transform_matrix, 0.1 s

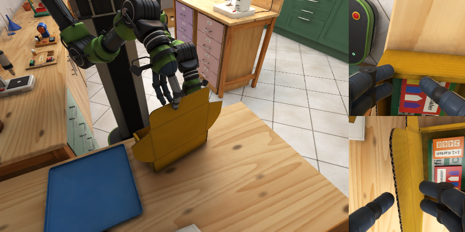R 605 66 1073, 21 3 -98, -96 -17 -21, 28, tips 0 -23 146, 12 22 147, -12 22 147. L 464 195 872, 3 -14 -99, 98 18 1, 29, tips 0 23 145, 12 -23 147, -12 -23 147. Base. Camera 993 -71 1407, -68 26 -69, 39 92 -5
right matrix: 0.176 -0.962 0.207 0.605 -0.984 -0.174 0.028 0.066 0.009 -0.209 -0.978 1.073; gripper: 0.028; thumb: 0.000 -0.023 0.146; index: 0.012 0.022 0.147; middle: -0.012 0.022 0.147
left matrix: -0.174 0.984 0.031 0.464 0.974 0.177 -0.139 0.195 -0.143 0.006 -0.990 0.872; gripper: 0.029; thumb: 0.000 0.023 0.145; index: 0.012 -0.023 0.147; middle: -0.012 -0.023 0.147
base: 0.000 0.000 0.000

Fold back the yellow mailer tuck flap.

right matrix: 0.176 -0.959 0.223 0.606 -0.984 -0.172 0.036 0.067 0.004 -0.226 -0.974 1.065; gripper: 0.019; thumb: 0.000 -0.016 0.144; index: 0.012 0.017 0.146; middle: -0.012 0.016 0.146
left matrix: -0.175 0.984 0.025 0.463 0.974 0.176 -0.141 0.195 -0.143 0.000 -0.990 0.869; gripper: 0.030; thumb: 0.000 0.025 0.146; middle: -0.012 -0.022 0.147
